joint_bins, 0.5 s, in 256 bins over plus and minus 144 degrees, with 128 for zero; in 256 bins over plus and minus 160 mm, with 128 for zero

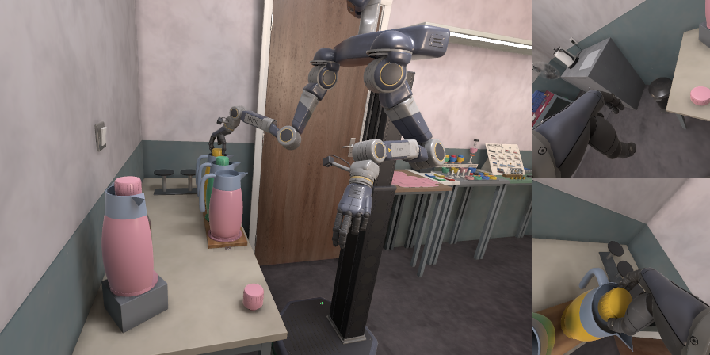R joints -5 30 50 83 -25 -65 3, 497 -473 317, 0 0 -100, 65 -76 0, 53, tips 15 10 124, 24 78 125, 6 79 125, -10 43 56, -22 42 51. L joints -17 -36 43 119 4 -59 34, 269 418 290, -1 0 -100, -67 -74 1, 67, tips 15 -6 124, 24 -87 125, 7 -87 125, -10 -41 65, -22 -39 59. Torso joints 830. Base. Camera 668 1004 635, -28 -92 -29, -96 27 8

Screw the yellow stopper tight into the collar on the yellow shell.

125 134 129 120 104 122 163 101 128 128 128 128 128 128 128 128 128 128 128 128 128 128 128 128 128 128 128 128 128 128 177 128 128 128 128 128 128 128 128 128 128 128 128 128 128 128 128 128 128 128
